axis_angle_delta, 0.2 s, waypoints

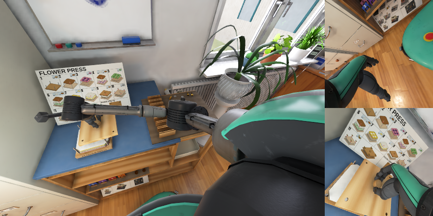R 535 24 919, -1 -1 -100, 96 -26 -1, 19, tips 14 30 124, 25 62 126, 6 64 125, -10 43 56, -22 41 51. L 50 374 457, -34 19 -92, -94 -2 34, 96, tips 15 12 123, 21 -106 124, 4 -106 125, -13 -107 122, -28 -104 102. Base. Head -33 43. Camera 96 -45 1369, 58 -40 -71, -54 -84 3

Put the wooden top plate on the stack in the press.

right position: 0.0 0.6 0.1; rotation: 0.75 -0.50 -0.44 0.6; gripper: 0.4; thumb: 0.4 2.7 -1.1; index: -0.3 -1.6 -0.6; middle: 0.0 -1.3 -0.6; ring: 0.0 0.0 0.0; little: 0.0 0.0 0.0
left position: 0.0 0.0 0.0; thumb: 0.0 0.0 0.0
base: 0.0 0.0 0.0
